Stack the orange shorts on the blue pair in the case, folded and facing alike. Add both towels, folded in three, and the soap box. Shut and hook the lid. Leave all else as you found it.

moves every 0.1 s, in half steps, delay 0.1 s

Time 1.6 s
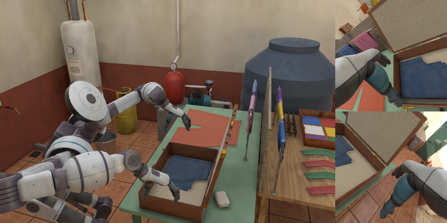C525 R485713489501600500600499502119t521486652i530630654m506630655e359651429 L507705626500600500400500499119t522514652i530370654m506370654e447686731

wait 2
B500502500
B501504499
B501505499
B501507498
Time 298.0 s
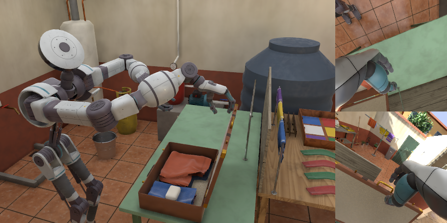C525 R562638560526596491591472470050t521523653i530593654m506593654e424627522 L500690689595531490531405497036t521470653i529414654m506414655e412643790

R515504494t500505500i500496500m500495500
R523508492501500502500
R528510490t500502500i500499500m500499500
R530516489t500510498i500494499m500498499
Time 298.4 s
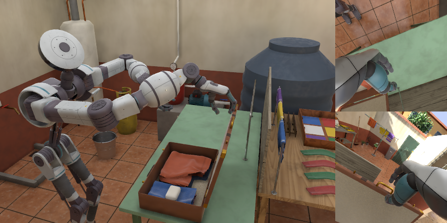C525 R564639559526596491591473470043t522527653i530590654m506589654e425627524 L500690689595531490531405497036t521470653i529414654m506414655e412643790

R530520489500500500500t500499500i500501500m500501500
R528524490t500505499i500496500m500497500
R527526491500500500500t500496501i500501501m500500501
R521528493
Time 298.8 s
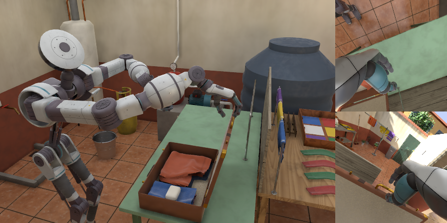C525 R571644556525597492592474470037t522531652i530587654m506588654e429630530 L500690689595531491531405497036t521470653i529414654m506414655e412643790

R517528493
R512526496
R508520498
hold
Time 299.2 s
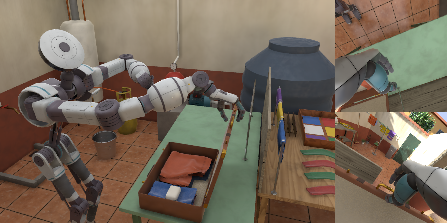C525 R574649555525597492592474470040t522528653i530588655m506589655e430632531 L500690689595531490531405497036t521470653i529414654m506414655e412643790

R500504500
hold
hold
Rt500502500i500497500m500498500
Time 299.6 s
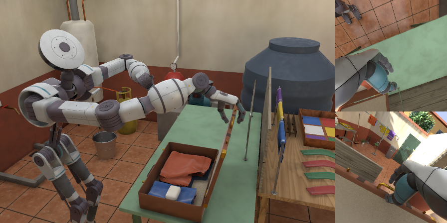C525 R575650555525597492592474470040t522528653i530588655m506589655e430633531 L500690689595531490531405497036t521470653i529414654m506414655e412643790

Rt500505500i500494500m500495500
Rt500505500m500495500
Rt500505500i500494500m500495500
Rt500504500i500494500m500495500
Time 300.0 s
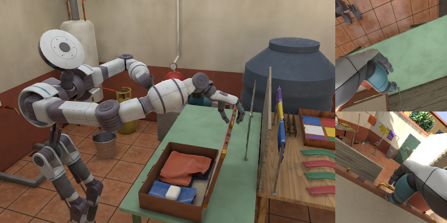C525 R575650555525597492592474470030t522532653i530582655m506584655e430633531 L500690689595531490531405497036t521470653i529414654m506414655e412643790

Rt500504500i500494500m500495500
Rt500504500i500494500m500495500
Rt500504500i500494500m500495500
Rt500504500i500494500m500495500
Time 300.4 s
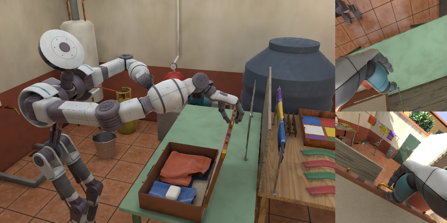C525 R575650555525597492592474470019t522537653i530575655m506578655e430633531 L500690689595531490531405497036t521470653i529414654m506414655e412643790

Rt499504500i500493500m500494500
Rt499504500i500498500m500494500
Rt500505500i500500499m500494500
Rt500505500i500501499m500494500
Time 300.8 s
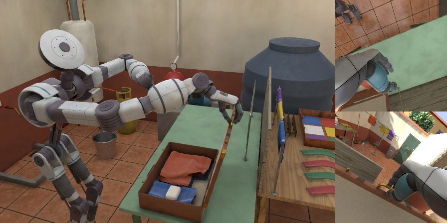C525 R575650555525597492592474470008t521542653i530571655m506571655e430633531 L500690689595531490531405497036t521470653i529414654m506414655e412643790

Rt500501500i500497499m500499499
Rt500505498i500493499m500497498
Rt501510497i500490498m500496497
Rt502514495i500490496m500494497
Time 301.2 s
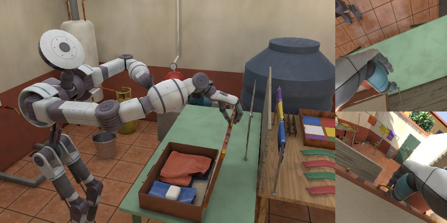C525 R575650555525597492592474470006t521543653i530569655m506570655e430633531 L500690689595531490531405497036t521470653i529414654m506414655e412643790

Ri500491496
Rt501514496i499490497
Rt501514496
hold
hold
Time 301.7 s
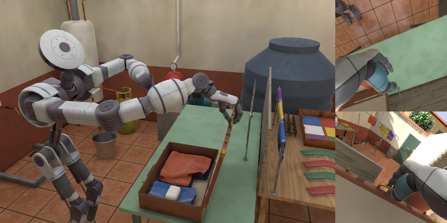C525 R575650555525597492592474470004t521544653i529568655m505569654e430633531 L500690689595531490531405497036t521470653i529414654m506414655e412643790

hold
R499496498
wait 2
R488494504e494492488
R477492508499500498500
R463490510497500495500
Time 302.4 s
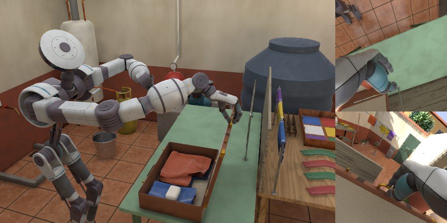C525 R574650555525596492592474470004t521544653i529568655m505569654e430632531 L500690689595531490531405497036t521470653i529414654m506414655e412643790

R453490513499498494500
R444492518499498494500
R440492520497498495500e466502448
R439494521496500493500e468500451
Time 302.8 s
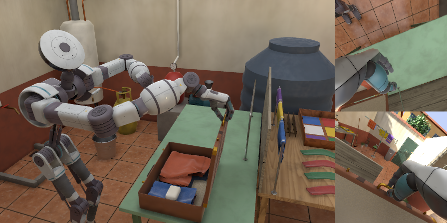C525 R564648558530595490590468471004t521544653i529568655m505569654e424633520 L500690689595531490531405497036t521470653i529414654m506414655e412643790

R437496522498500492500e466504452
R436498520499498494500e468508456
R436500520499498494500e471508461
R439504521497498495500e473508465
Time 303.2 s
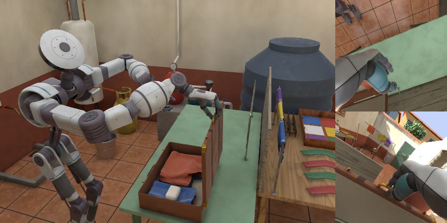C525 R552648562536592488588462472004t521544653i529568655m505569654e417634510 L500690689595531490531405497036t521470653i529414654m506414655e412643790

R437506522497500495500e474508466
R437508522499500494500e475510470
R439510521499498494500e474512471
R440512520499498494500e475512473
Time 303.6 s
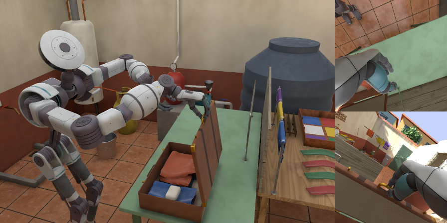C525 R539649567542590487586456473004t521544653i529568655m505568654e411637503 L500690689595531490531405497036t521470653i529414654m506414655e412643790

R439514521497500495500i500490496m501497499e479512477
R440518522496500493500e479514477
R441518521496498493500e477512478
R441520521499498494500e478514480
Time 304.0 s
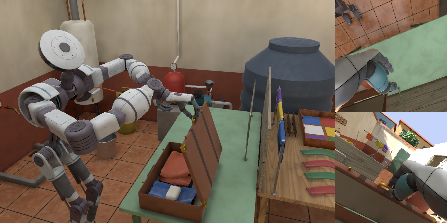C525 R525653571548586485583450475003t521544653i529567655m506568654e405641496 L500690689595531490531405497036t521470653i529414654m506414655e412643790

R440522520499500494500e482516482
R443526521496500493500e483518484
R445526520496498493500e484518486
R445528520496498493500e484518486
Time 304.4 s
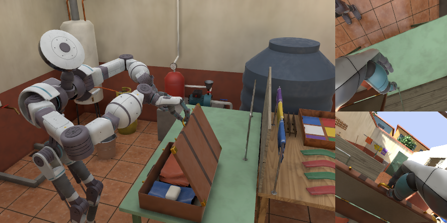C525 R514659575553583484580444476003t521544653i529567655m506568654e401645492 L500690689595531490530405497036t521470653i529414654m506414655e412643790

R445530520499498494500e485522488
R450528517499500494500e488520490
R456526516497500495500e492518493
R464520514498500496500e494514497
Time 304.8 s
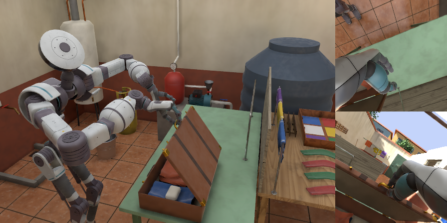C525 R505665578557580484577440477003t521544653i529567655m506568654e398648490 L500690689595531490531405497036t521470653i529414654m506414655e412643790

R476512510498500496500e495508496
R485504506
R491500505
hold
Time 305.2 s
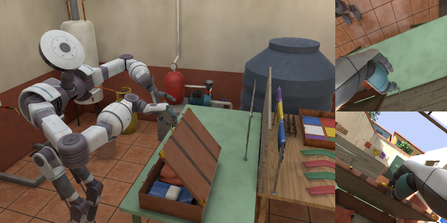C525 R501668579559579483576439477003t521544653i529567655m506568654e397651490 L500691689595531490531405497036t521470653i529414654m506414655e412643790

hold
R489502506500498500500
R481508507499498498500
R472518510498498496500
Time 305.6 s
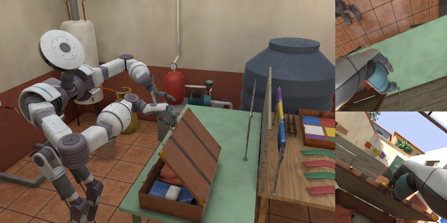C525 R500669579559579483576438478003t521544653i529567655m506568654e397651490 L500690689595531490531405497036t521470653i529414654m506414655e412643790

R464526514499500494500
R458534515498500492500e492524497
R455538517498498492500t500514495m500498500e492524497
R456540516496498493500e493526499
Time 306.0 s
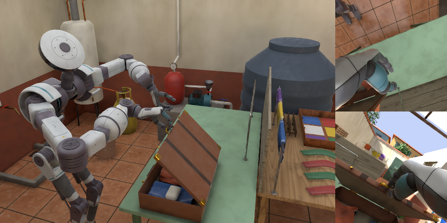C525 R494675581563576482573435479003t521544653i529567655m506568654e396656489 L500690689595531490531405497036t521470653i529414654m506414655e412643790

R455544517496500493500e496534500
R456542516498500492500e494532501
R458546515498498492500e492536502
R460544514496498493500e492536502
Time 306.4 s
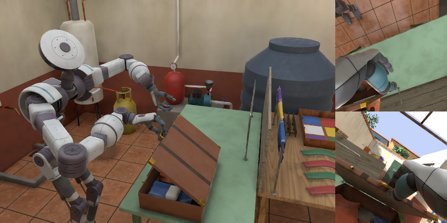C525 R486684584567572481569430480002t521545653i529567655m506568655e394662489 L500690689595531490531405497036t521470653i529414654m506414655e412643790

R460548514496500493500e495538503
R462548513498500492500e494536505
R462552513498498492500e491538505
R464552512496498493500e491538505
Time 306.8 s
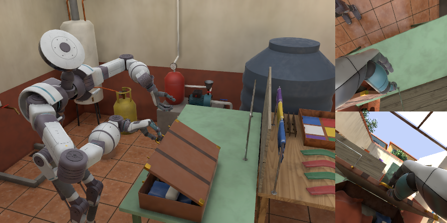C525 R479695586572567480565426482002t521545653i529567655m506568655e393670490 L500690689595531490531405497036t521470653i529414654m506414655e412643790

R465554511496498493500e492540506
R469552509498500492500e493538508
R469554509498500492500t502513496i500489496e491538509
R472556510496498493500e491538509
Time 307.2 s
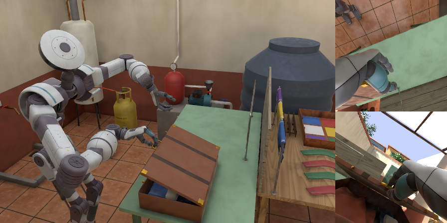C525 R474706588576562480560422483002t521545653i530568655m506568655e391678491 L500690689595531490531405497036t521470653i529414654m506414655e412643790

R473558509496498493500e491538509
R475558508498498492500e492540511
R477558508498498492500e492536511
R480560508496498493500e490536512
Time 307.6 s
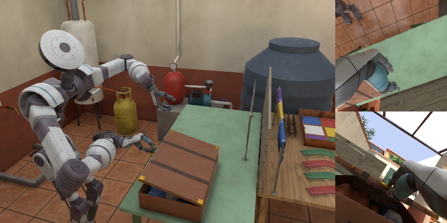C525 R471718589579557479555418485002t521545653i530568655m506568655e389686493 L500690689595531490531405497036t521470653i529414654m506414655e412643790

R481558507496500493500e491536514
R483556507499500494500e493532513
R485552506499498494500e494530510
R487540505e495522507
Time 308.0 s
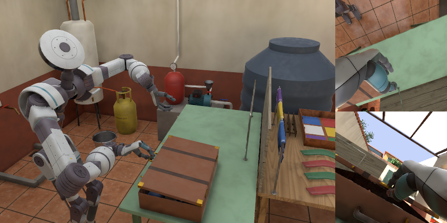C525 R469730590582552479551415486003t521545653i530568655m506568655e387693495 L500690689595531490531405497036t521470653i529414654m506414655e412643790

R488530504499498498500e497516506
R491514505499500498500
hold
hold
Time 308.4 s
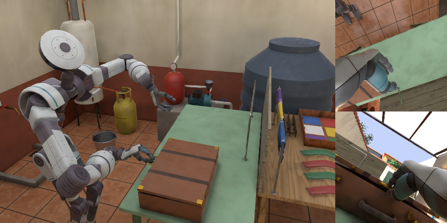C525 R468735590584550478548413487003t521545653i530568655m506568655e387697497 L500690689595531490531405497036t521470653i529414654m506414655e412643790

hold
R492502502
R494504501
R495508503
R495508503
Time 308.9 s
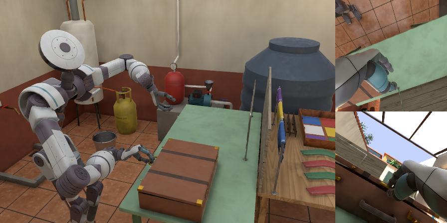C525 R468736590584550479548414487003t521545653i530568655m506568655e387697497 L500690689595531490531405497036t521470653i529414654m506414655e412643790

R496510502
R496510502
R498510501
R498508501
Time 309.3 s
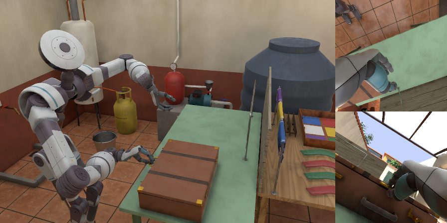C525 R468737590584550479549414487002t521545653i530568655m506568655e387698497 L500690689595531490531405497036t521470653i529414654m506414655e412643790

hold
hold
L499508498500502500500t500502500i500498500m500498500
L500520496500504500500t500505500i500494500m500495500
R498502501497500499500 L501532493500504500500t500509500i500491500m500492500
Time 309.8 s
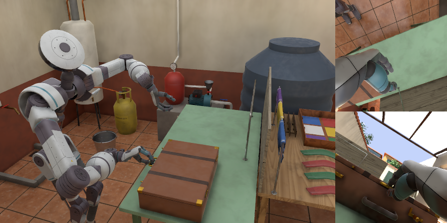C525 R468738590584550479549414487002t521545653i530568655m506568655e386699498 L500691688595531490531405497038t521471653i529413654m506413655e412643790

L499540489500506500500t500511500i500490500m500490500
L500546487499508498500t500511500i500489500m500489500
L498550483499510498500t500511500i500489500m500489499
L497550481500510500500t500511500i500489500m500489499
